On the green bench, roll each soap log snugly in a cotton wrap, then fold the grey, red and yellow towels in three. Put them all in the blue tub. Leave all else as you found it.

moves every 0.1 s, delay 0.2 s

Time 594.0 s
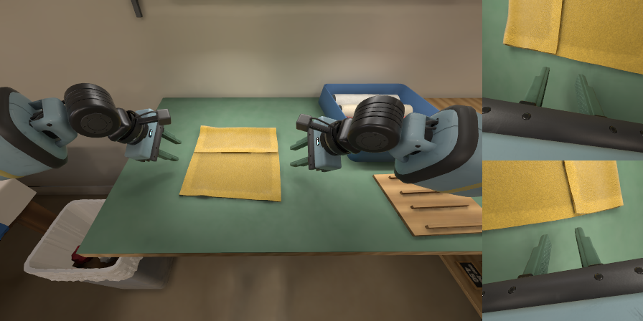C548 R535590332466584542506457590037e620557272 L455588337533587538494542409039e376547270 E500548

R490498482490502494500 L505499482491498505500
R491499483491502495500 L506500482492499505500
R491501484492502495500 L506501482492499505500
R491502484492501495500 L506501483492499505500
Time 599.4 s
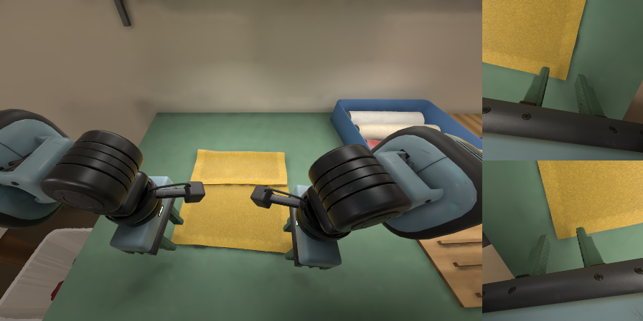C548 R523595278490599506507494600041e604556284 L466594282510599505493505400039e384542277 E500548

R500509500 L500510500
R501508500 L500510500
R500507500 L500508500
R500506500 L500506500
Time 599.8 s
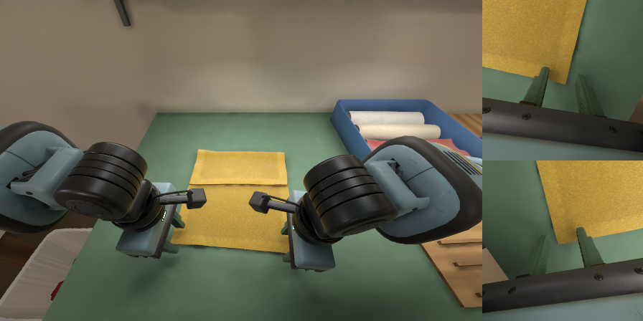C548 R523599278490599506507494600041e604558284 L466598282510599505493505400039e384545277 E500548

hold
hold
hold
R500500500 L500501500
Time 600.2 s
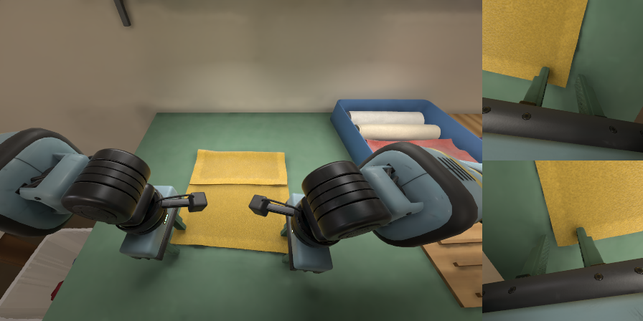C548 R523601278490599506507495600041e605559283 L466600282510599505493505400039e384546277 E500548

R500501500
R500502500 L500502500
R500502500 L500502500
R500502500 L500502500
R500502500 L501502500
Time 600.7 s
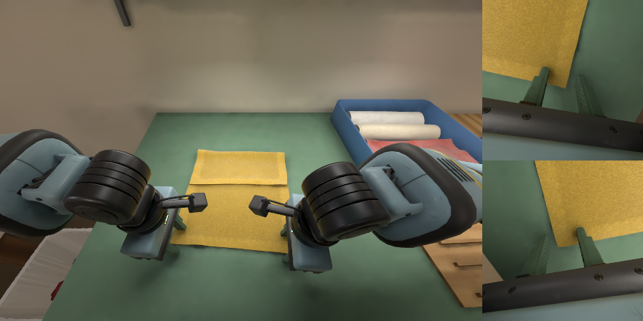C548 R523601278490599506507494600041e605560283 L466601282510599505493505400039e384546277 E500548

R500502500 L501502500
R500502500 L500502500
R499502500 L500502500
R499502500 L500502500
